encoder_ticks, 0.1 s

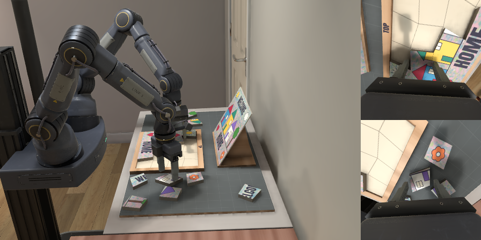R joints 8 33 4 106 -33 44 -17, 448 -249 47, 0 0 -100, 60 -80 0, 67. L joints -18 48 6 96 -33 48 -35, 466 37 42, 1 0 -100, -99 -14 -1, 63. Torso joints 506. Base. Camera 535 -1330 697, -3 92 -39, 100 1 -6
2139,2422,2094,3256,1677,2550,1852,67,1846,2599,2119,3143,1676,2591,1648,63,506,0,0,2048

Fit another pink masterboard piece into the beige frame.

2139,2422,2094,3257,1677,2550,1852,67,1848,2588,2123,3141,1681,2605,1642,70,506,0,0,2048
